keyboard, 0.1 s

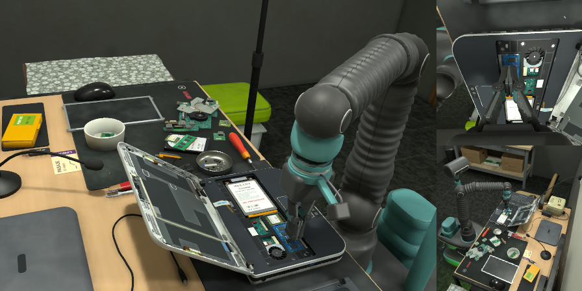R 176 526 582, 0 100 2, -93 0 -37, 0. Camera 575, 4 53 85, 100 -8 0

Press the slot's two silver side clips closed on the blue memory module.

> a1 f3 w1
